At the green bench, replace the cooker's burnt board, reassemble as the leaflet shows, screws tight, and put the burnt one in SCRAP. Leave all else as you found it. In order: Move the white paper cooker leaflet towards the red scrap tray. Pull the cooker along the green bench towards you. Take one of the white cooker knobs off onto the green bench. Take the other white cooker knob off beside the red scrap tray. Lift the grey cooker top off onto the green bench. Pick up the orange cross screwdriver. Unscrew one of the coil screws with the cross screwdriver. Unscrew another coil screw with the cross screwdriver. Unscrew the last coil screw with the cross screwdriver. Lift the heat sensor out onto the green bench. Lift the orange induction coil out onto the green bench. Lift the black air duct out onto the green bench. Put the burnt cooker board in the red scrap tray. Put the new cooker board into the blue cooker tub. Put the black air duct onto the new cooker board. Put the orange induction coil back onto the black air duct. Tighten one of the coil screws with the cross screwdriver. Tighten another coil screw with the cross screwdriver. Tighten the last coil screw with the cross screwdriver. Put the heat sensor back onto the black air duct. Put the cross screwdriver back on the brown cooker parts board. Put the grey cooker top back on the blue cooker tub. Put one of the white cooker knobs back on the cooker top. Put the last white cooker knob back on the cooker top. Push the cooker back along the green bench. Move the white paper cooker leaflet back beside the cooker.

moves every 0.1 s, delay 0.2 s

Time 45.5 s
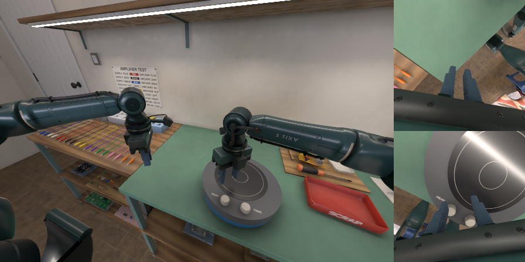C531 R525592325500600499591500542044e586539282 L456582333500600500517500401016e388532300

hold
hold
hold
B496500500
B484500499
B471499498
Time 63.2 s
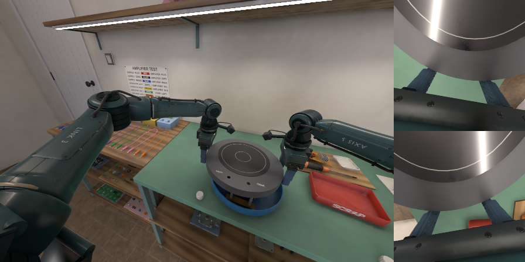C531 R578597336502600499534500594080e609543265 L508598361497600500466500406081e445533328

B518516571
B519517572
B518516568
B516514560
B512510548
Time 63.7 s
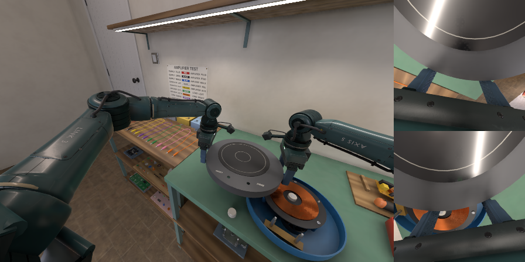C531 R578597335502600499534501594080e609543267 L508598361498600500466499406081e443533327

B509507534
B504504518
hold
hold
hold
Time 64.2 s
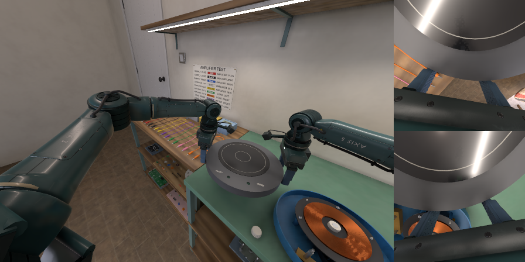C531 R578597335502600498534501594080e609543267 L508598361498600500466499406081e443533327

hold
hold
hold
hold
R490498511 L515498501
R495500522 L520500512
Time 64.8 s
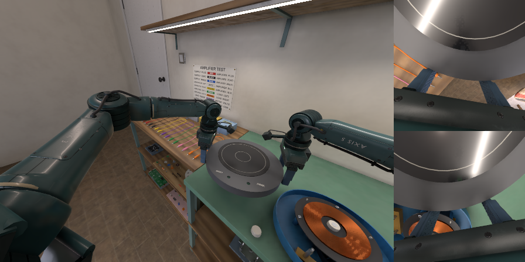C531 R578597335502600499534501594080e609543268 L508598361498600500466499406081e443533328

R498506529 L524505520
R499512531 L526511522
R496521525 L522520515
R491530514 L517530504
R487534506 L514534496
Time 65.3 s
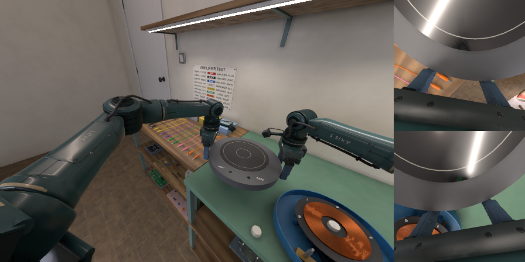C531 R583602346502600499534501594080e601546274 L513602371498600500465499406081e454539328

R485532503 L514532493
R485523503 L514523493
R484514504 L514514493
R484506504 L514506493
R484503504 L515503493
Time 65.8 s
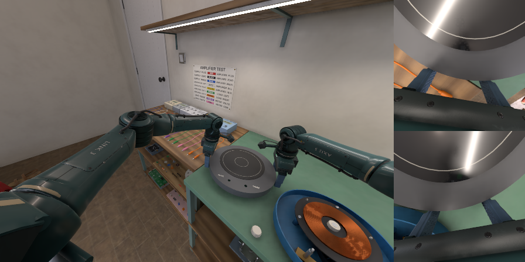C531 R584617347502600499535500594080e599553275 L513618372497600500465499406081e456547328

R484501504 L515501493
hold
hold
R490499503 L510497495
R496499500 L504497497
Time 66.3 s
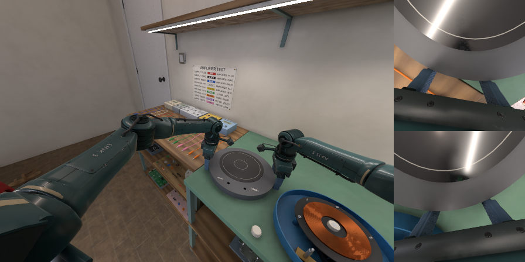C531 R584620347502600499535500594080e599555275 L513621373497600501465500406081e457549328

R501497498 L498496499
R507492497 L493491502
R508475497 L492475504
R505459499 L496459502
R503449500 L498449501e494473500
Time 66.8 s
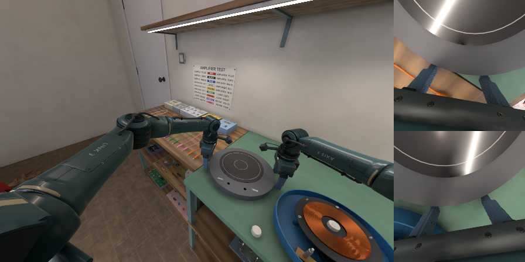C531 R585615346500600500533500594080e602553273 L512616373500600500465500406080e453547328

R502452500 L499452500e497475499
R501470500 L499470501e499485499
R500489500 Le499495499
L499500501
hold
